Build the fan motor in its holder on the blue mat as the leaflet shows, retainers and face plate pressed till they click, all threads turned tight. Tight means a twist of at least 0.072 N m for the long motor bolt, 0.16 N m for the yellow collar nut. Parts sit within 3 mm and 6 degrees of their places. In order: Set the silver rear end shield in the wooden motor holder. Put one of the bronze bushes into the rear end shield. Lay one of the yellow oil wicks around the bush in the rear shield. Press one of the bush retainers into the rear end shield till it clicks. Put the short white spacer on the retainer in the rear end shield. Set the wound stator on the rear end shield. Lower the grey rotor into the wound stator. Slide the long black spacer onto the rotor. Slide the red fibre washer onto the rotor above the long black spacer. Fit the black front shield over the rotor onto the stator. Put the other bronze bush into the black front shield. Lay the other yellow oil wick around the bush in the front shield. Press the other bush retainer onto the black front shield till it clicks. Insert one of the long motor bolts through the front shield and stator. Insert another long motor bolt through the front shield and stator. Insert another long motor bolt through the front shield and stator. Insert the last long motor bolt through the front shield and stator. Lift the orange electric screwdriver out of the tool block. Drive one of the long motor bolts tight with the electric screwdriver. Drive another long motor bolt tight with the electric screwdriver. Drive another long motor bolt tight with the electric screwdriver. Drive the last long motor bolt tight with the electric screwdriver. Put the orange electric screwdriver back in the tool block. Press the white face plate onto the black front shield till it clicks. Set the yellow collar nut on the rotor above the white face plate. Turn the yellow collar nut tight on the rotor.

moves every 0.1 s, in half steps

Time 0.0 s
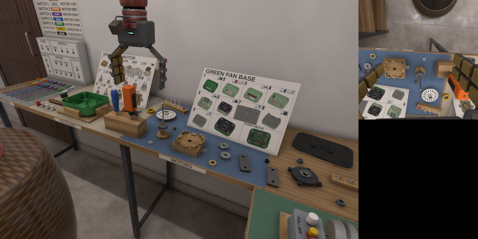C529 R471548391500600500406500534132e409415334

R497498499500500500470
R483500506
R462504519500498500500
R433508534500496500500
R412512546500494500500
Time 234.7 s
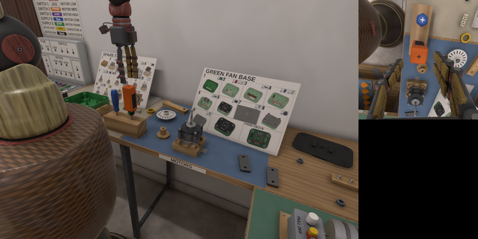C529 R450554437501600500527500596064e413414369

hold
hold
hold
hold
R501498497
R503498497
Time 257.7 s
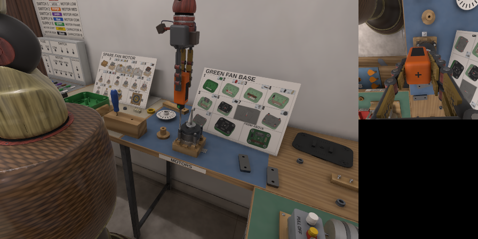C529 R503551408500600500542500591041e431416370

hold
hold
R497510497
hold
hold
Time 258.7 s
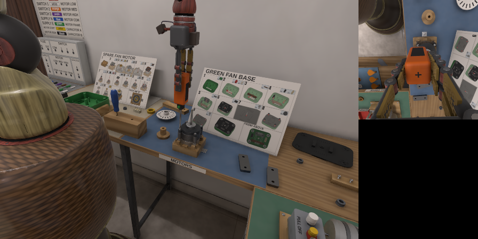C529 R503551408500600500542500591041e431416370

hold
hold
hold
hold
R497510497
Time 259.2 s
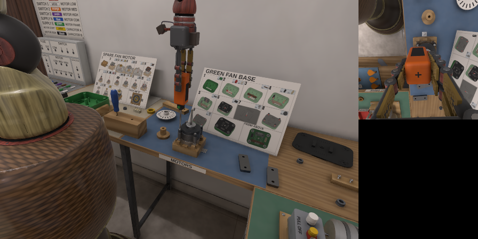C529 R503551408500600500542500591041e431416370

hold
hold
hold
hold
R497510497
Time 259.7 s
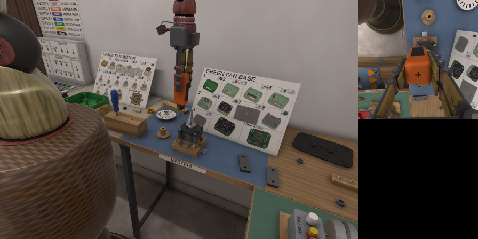C529 R503551408500600500542500591041e431416370

hold
hold
hold
R497510497
hold
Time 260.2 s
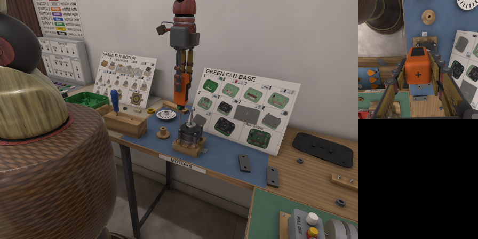C529 R503552408500600500542500591041e431416370

R497510497
hold
hold
R497510497
hold
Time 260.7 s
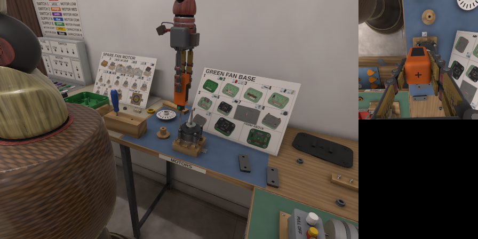C529 R503552408500600500542500591041e432416370

hold
hold
hold
hold
R497508499
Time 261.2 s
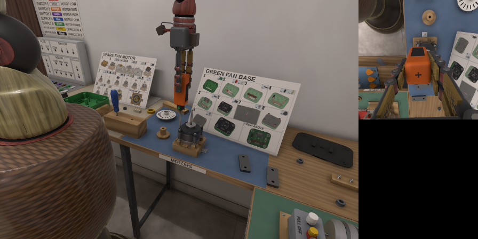C529 R503552408500600500540500592041e432416370

hold
R497510499
hold
R497510497
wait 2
R497508497501496497500
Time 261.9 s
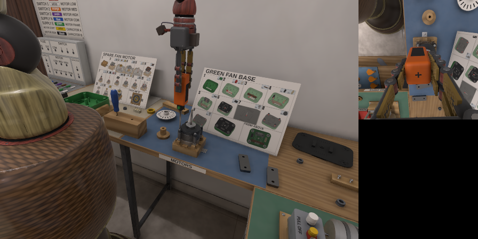C529 R503552409500600500541500591041e432416371

R497504497501488497500
R497488497
R501468502
R511444522500504500500
R522436541500506500500
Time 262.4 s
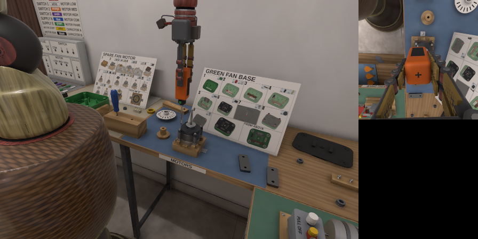C529 R504547410501600500537499593041e429415369

R531452557500508500500
R532476559500506500500
R526500546500506500500
R515514527502504499500
R502514508
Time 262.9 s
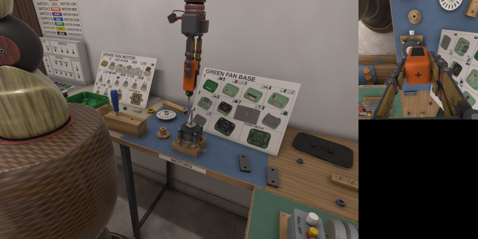C529 R511544423500600500542500591041e436417376

hold
hold
hold
hold
hold
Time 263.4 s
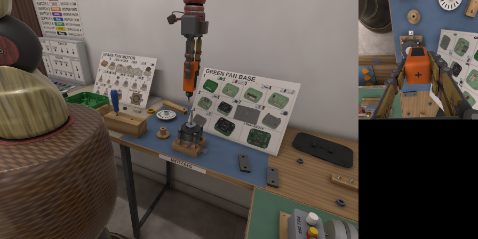C529 R511544423501600500542499591041e436417376

R494500500
R492506501498500501500
R492514501
R496518501
R498516501
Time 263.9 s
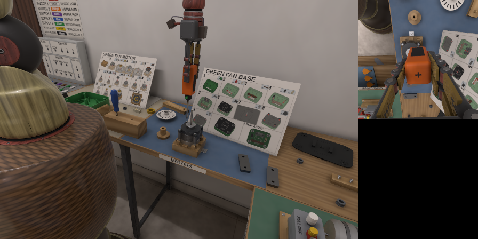C529 R511548423500600499542501591041e438418377

R497510499
R495506497
R495504497
hold
R497498499
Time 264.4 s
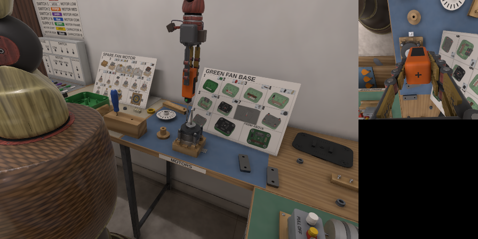C529 R510550423500600500542500591041e439419378

hold
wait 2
R497498499
R497504499
R497508499
hold
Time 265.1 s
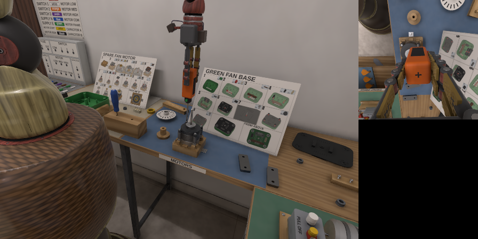C529 R511551423500600500542500591041e439419378

R497510499
hold
R497510497
hold
R497510497
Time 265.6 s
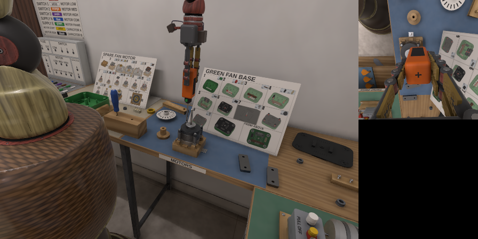C529 R511551423500600500542500591041e439419378

R497510497
hold
hold
R497510497
hold
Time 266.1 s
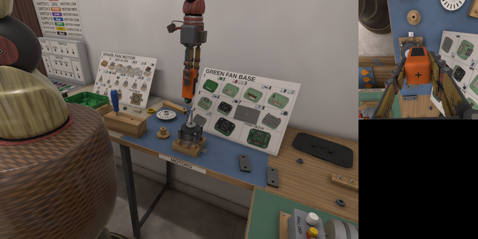C529 R511551423500600500542500591041e440419378

hold
hold
hold
R497510497
hold
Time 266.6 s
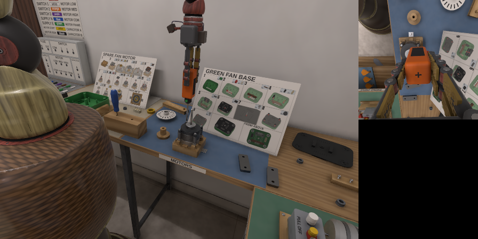C529 R511551423500600500542500591041e440419378

hold
R497510497
hold
hold
hold
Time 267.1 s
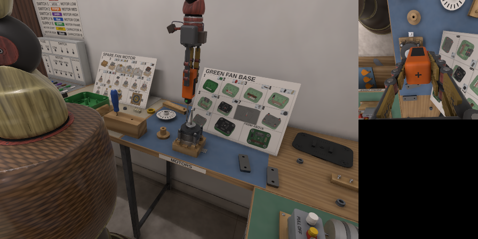C529 R511551423500600500542500591041e440419378

R497510497
hold
hold
hold
R497510497
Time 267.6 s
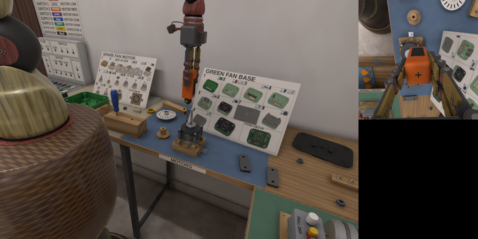C529 R511552423500600500542500591041e440419378

hold
hold
hold
R497510497
hold
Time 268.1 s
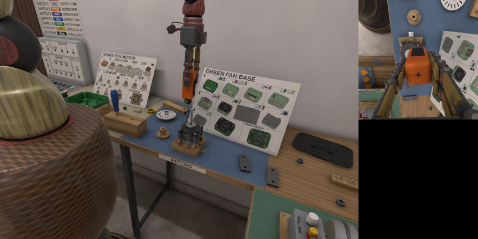C529 R511552423500600500541500591041e440420378

hold
hold
hold
hold
R497510499
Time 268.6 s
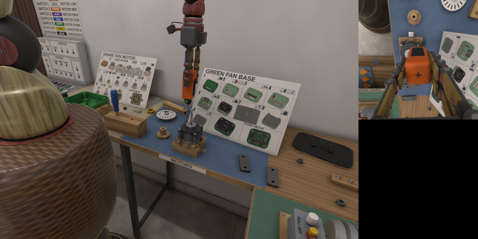C529 R511552423500600500540500592041e440420378

hold
hold
hold
R497510497
hold
hold
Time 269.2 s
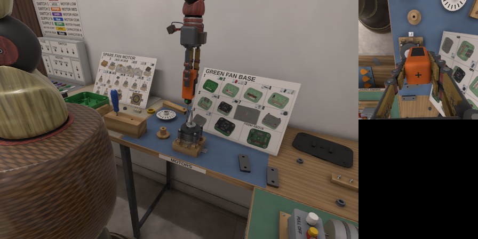C529 R511552423500600500540500592041e440420379

R497508497499496498500
R497504497499490498500
R495486497
R489466499500496500500
R460448507500500500500
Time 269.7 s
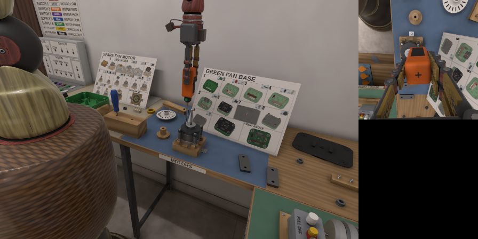C529 R510549424500600499536500593041e438419378

R427444514
R399458518502502499500
R390472523502504499500
R388486524
R390492525499504503500
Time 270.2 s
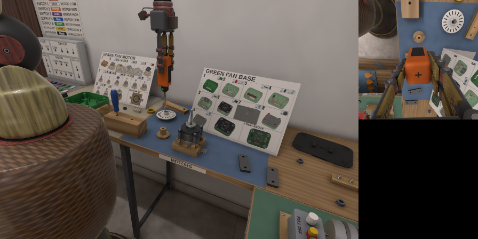C529 R484541429502600500538499592041e421413370

R389494526
R389496526501504502500
R390502523
R394508522501504504500
R408520520
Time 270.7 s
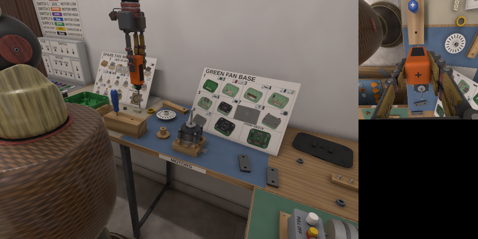C529 R459542435502600499541500591041e411412364

R427530515501502504500
R456536508501502502500
R482532504
R497520499
hold
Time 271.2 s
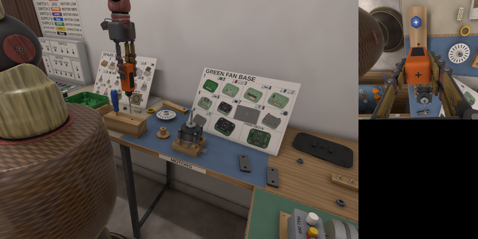C529 R449551438501600499542500591041e412413367

hold
R501494496502500499500
R501496497
hold
R502504499
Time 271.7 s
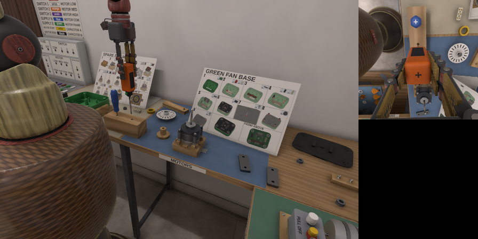C529 R449551438501600500542499591041e411413367

R504514499
R504524499
R504526499
R501526497
R501526497
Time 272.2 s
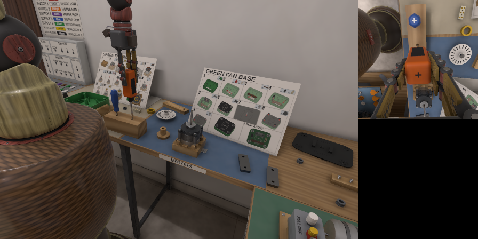C529 R450557438501600500542500591041e414415372

R501528496
R501534496
R501536497
R499536498
R501534497
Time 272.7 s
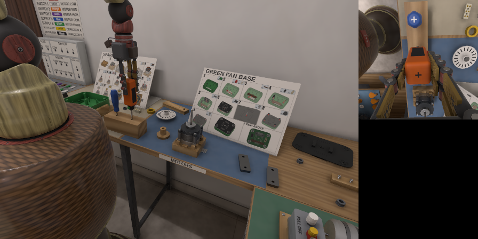C529 R449567438500600500542500591041e417417378

R501530497
R501520497
hold
hold
hold
hold
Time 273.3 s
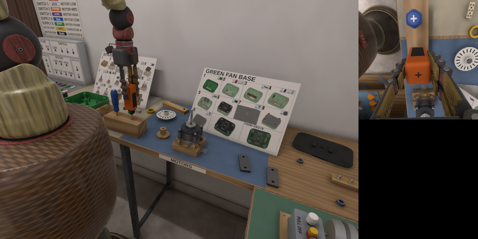C529 R449572438500600500542500591041e419419382

hold
hold
R504496499
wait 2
R503496497
hold
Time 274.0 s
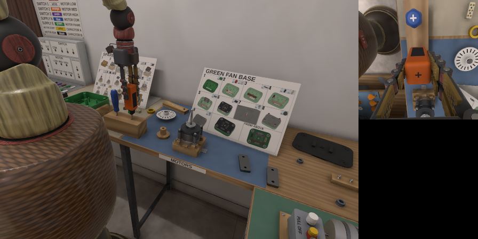C529 R450572438500600500542500591041e420419382

hold
hold
R501500497
R501504497
R503506497
R503506497
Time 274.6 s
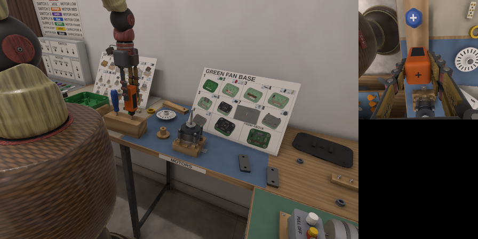C529 R450574438500600500542500591041e420420383

R503504497
R501496497
hold
hold
hold
hold
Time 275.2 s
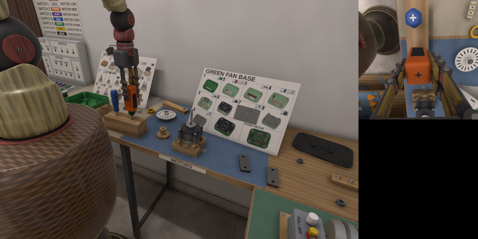C529 R450574438500600500542500591041e420420383

hold
R503496497499500498515
hold
hold
hold
hold
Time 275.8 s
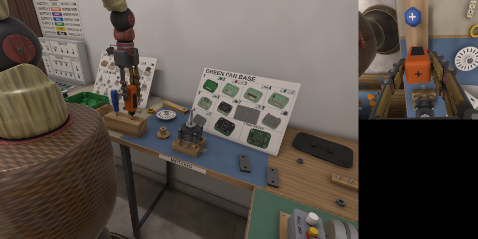C529 R450573438500600500542500591055e420420383

hold
hold
hold
R499472498
R499444498502500499489
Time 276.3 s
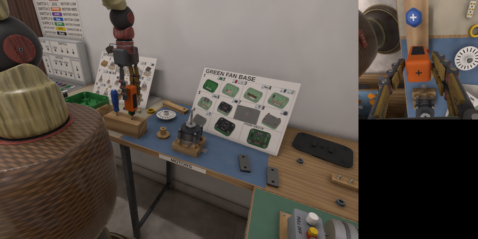C529 R450570438501600500542500591056e419419382

R502414499502496499500
R504408499501488502500
R518420515499476503500
R532448534498466501500
R545478548498460501500
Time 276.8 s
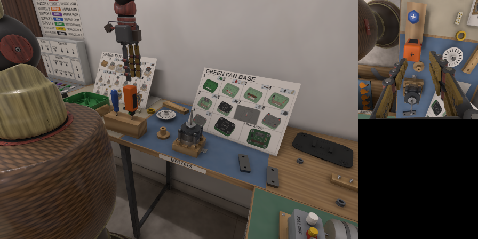C529 R454553442501600501525499597045e415414372

R550502551498460501500
R552514550500460500500
R549518547502460499500
R547522546502460499500
R547526546502460499500
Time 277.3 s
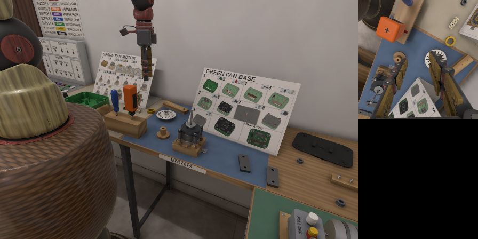C529 R467558455500600500489500599045e424418386

R547532546502460499500
R547536546502460499500
R543540543501460497500
R540542539501460497500
R535548537501460497500
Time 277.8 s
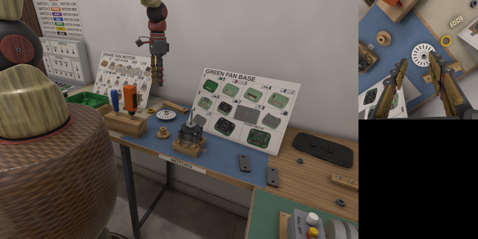C529 R478568467500600500455500589045e434427401

R532554534502460499500
R528558527502460499500
R524562522502460499500
R518566517502458499500
R515568514502460499500
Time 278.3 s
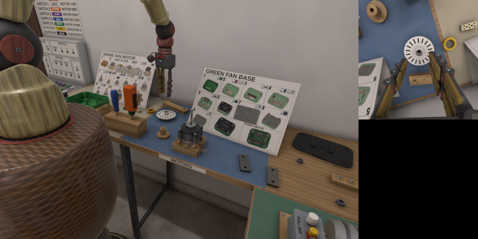C529 R484583473499600500429500570045e443438413

R509570510501460497500
R506568504501462497500
R501558502502466499500
R500542500502474499500
R499522498
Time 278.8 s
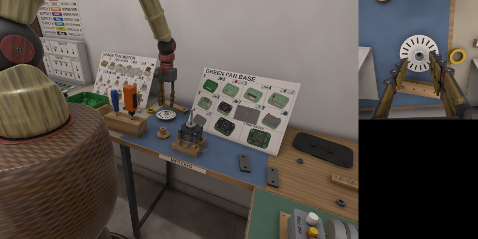C529 R486600475500600500410500544045e448448420

hold
hold
R497496497500500500500
hold
R497504499500504500500
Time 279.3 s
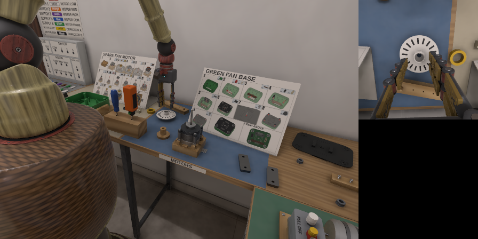C529 R486600475500600500410500544045e449448421

R498516501500514500500
R498526501500522500500
R498532501500522500500
R497530499502516499500
R497528497
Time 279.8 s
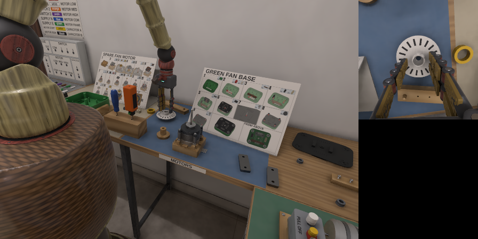C529 R485608476500600500418500557045e450453424

R499520496
R499512498500500500500
hold
hold
hold
R499498498500500500476
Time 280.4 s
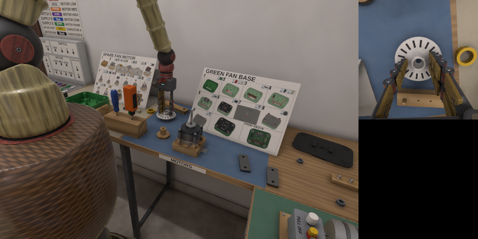C529 R485611475500600500418500557045e451455425

hold
hold
hold
hold
hold
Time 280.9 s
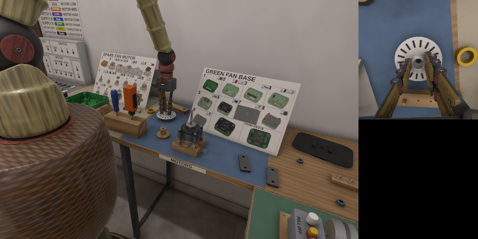C529 R485611475500600500418500557027e451455425

hold
hold
hold
R499496498500500500490
hold
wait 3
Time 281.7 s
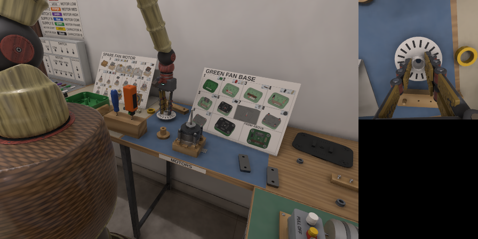C529 R485611475500600500418500557027e451455425

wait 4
R497496499
hold
R497496499
R497496499
hold
hold
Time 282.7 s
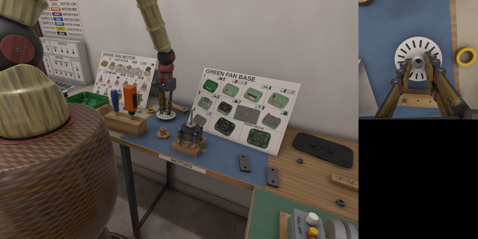C529 R485611475500600500418500557026e451455425

R499470498
R502442493
R511416475502498499500
R519410450500496500500
R532410431500494500500
